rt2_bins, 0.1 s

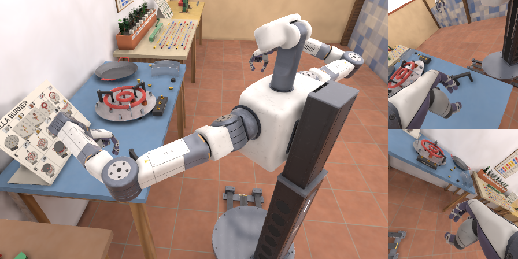R 420 -410 219, 0 0 -100, 94 34 0, 34, tips 15 22 124, 24 71 125, 6 71 125, -10 40 66, -22 40 60. L 445 486 126, -17 -3 -99, -21 98 1, 29, tips 15 -25 125, 24 -69 126, 6 -69 125, -10 -40 66, -21 -39 59. Base. Camera -308 699 819, 59 -51 -63, -66 -75 -1

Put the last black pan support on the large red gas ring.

0 128 128 128 128 128 128 164 128 128 128 128 128 128 128 128 128 128 128 128 128 128 128 128 112 126 127 134 116 178 128 128 128 128 128 128 128 128 128 128 128 128 128 128 128 128 128 128
